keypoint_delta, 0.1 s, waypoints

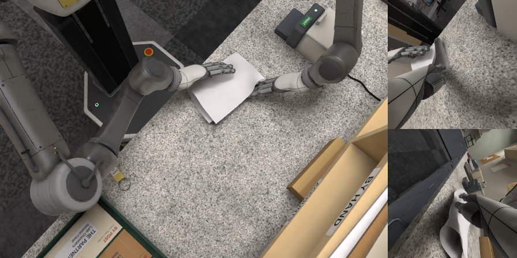R 23 931 329, 35 87 -34, 73 -3 68, 40, tips 30 105 101, 29 155 104, 5 166 110, -19 156 105. L 275 929 294, 12 89 -43, 85 -32 -41, 39, tips 31 -105 101, 29 -155 105, 4 -166 110, -19 -156 105. Camera 953, -1 97 23, 100 1 0

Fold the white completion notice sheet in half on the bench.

R507486502499501502493502496t500500500i500499500m500500500r500501500 L499501500499500501507499496t500501500i501500499m502501501
